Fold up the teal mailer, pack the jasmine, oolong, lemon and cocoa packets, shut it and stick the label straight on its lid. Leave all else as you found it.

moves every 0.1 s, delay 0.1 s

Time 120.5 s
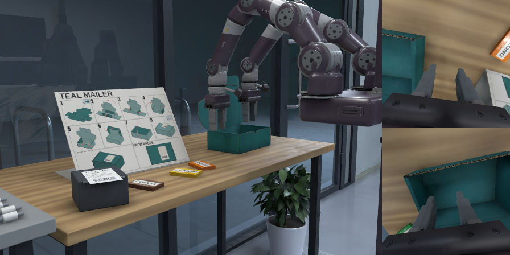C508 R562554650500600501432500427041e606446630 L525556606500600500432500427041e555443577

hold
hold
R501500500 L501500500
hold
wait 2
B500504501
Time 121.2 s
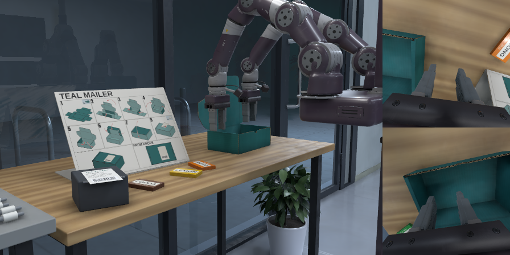C508 R562554650500600501432500427041e606447630 L524557606500600500432500427041e555443577

B499515503
B498530505
B496543507
B496551509
B496554509
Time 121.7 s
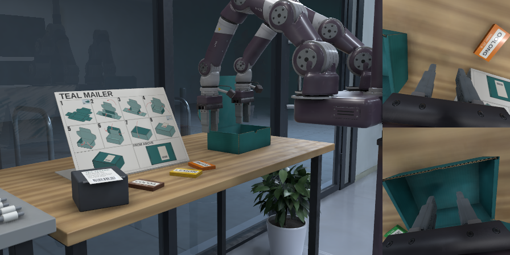C508 R549554635500600501433500426041e593447615 L512557590500600500434500425041e543443561

R501499501 B496552509
B496545508
B497532506
B498517503
hold
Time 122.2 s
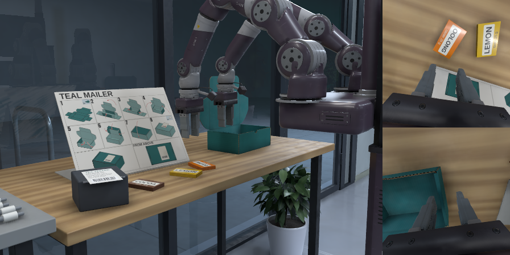C508 R533554616500600501435501424041e578447598 L498557570500600501435501424041e531443543

hold
hold
hold
hold
hold
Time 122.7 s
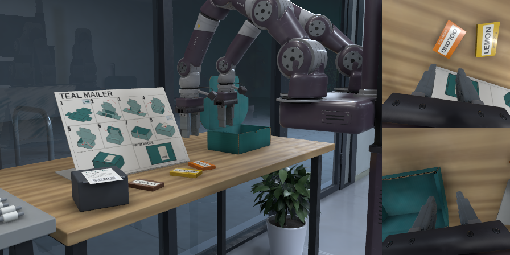C508 R533554617500600501435500424041e578447598 L498557571500600500436500424041e530443543

hold
R501499499500500500505 L501499499500500500505
R496501488500502500500 L496501489500499500500
R491502476500504500510 L491503478500498500511
R488504468500506500500 L487504469500497500500
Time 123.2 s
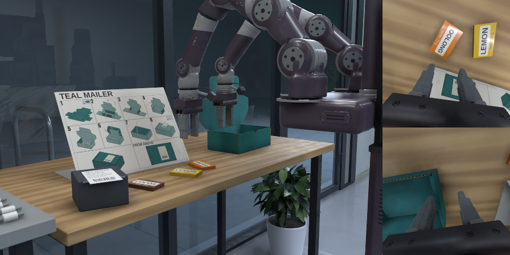C508 R531555610500600501432501427055e577447595 L495558565500600500437500422052e529444541

R486506462500507501510 L485504465500497501509
R484508457500508501500 L483505460500497501500
R483510454499509501510 L481506456499496500509
R481509452499509501500 L479506454499496500500
R481507451499509500509 L479505455500497501508
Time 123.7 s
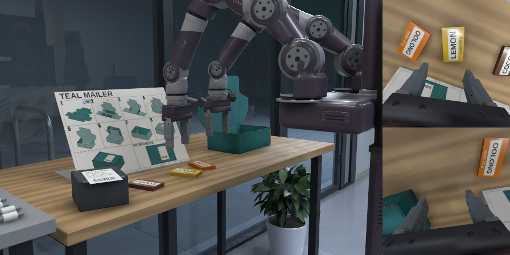C508 R522559588500600501422500437075e570453582 L486561544501600501442501419070e520445529

R481504450499509500500 L480503454499497501500
R482503453500508501500 L481500453499496501506
R485509460500507501500 L480499454499497501500
R489516468499506500500 L480500456499497500500
R493521480 L483507462499497500500
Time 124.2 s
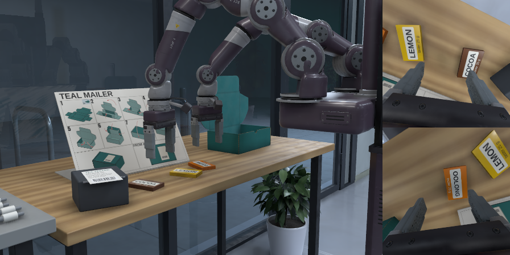C508 R512565564501600501413501450084e565462568 L473563517501600501448501415084e514447513

R497522491499501501500 L487514470499498501500
R499514497 L492518481
L496519491
L500512497
L501503499
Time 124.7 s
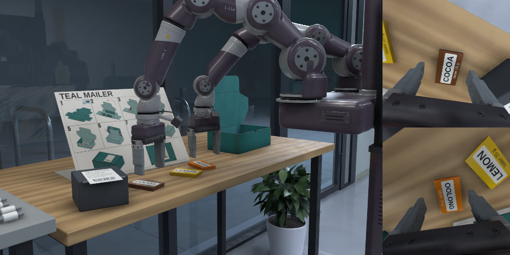C508 R511570562500600500413500450084e563467567 L470571509500600500449500414084e508455508

hold
R502499500
hold
hold
hold
R502499500 L501498500
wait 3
R500508499500501500495 L501508499500499500495
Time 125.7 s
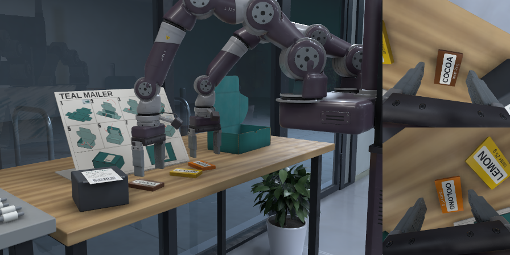C508 R511570562500600500413500450084e563467567 L470571509500600500449500414084e508455508

R499518497500501500490 L501518498500498500490
R499522496 L501522497
R499520496 L501520497
R500511498 L502511499
hold
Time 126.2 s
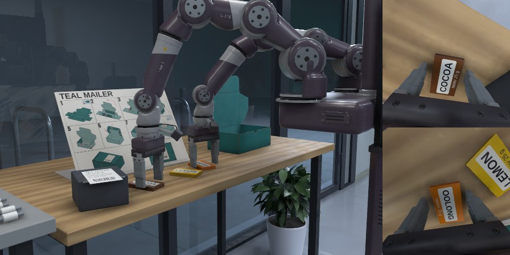C508 R510580560501600500413501451074e561476566 L470581508500600500450500413074e504462507

hold
R501499500500500500476 L501499500500500500476
hold
hold
hold
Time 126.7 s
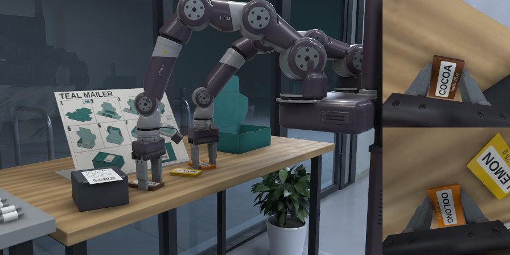C508 R510580560500600500413500451055e560476566 L470581508500600500450500413055e504462507

R502497500 L502497500
R502488500500499501500 L502488500500500500495
R502477501 L503478501500501500500
R504470502500496500500 L506471503500504500500
R505468504500493499500 L511471506500507500500
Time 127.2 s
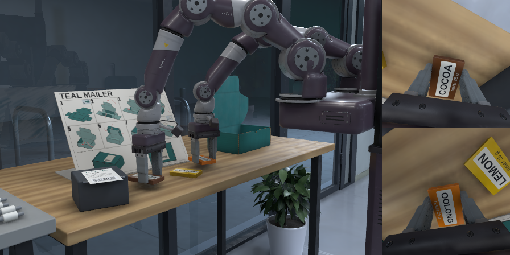C508 R511570561499600500415499447055e563469566 L471572509500600500447500415055e508456507

R508474508500489499500 L517479510500510500500
R512482510500486499500 L522488514500514500500
R514486511500484500500 L525493516500516499500
R515486512500484500500 L527493517500516499500
R516484512500484499500 L527491517500515500500
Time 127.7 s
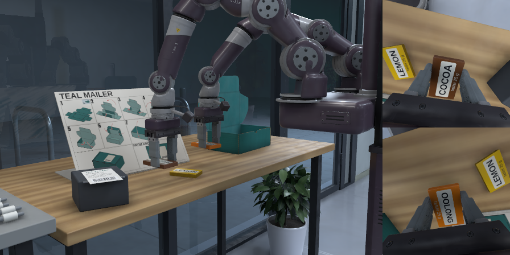C508 R516562566499600500431499428055e567457569 L482566516500600500428500431055e515447512

R516481511500484499500 L526490517500514500500
R515480510500485500500 L523490515500513499500
R513482509500488500500 L518490511500511499500
R507489505501493499500 L511494506501506500500
R503496501
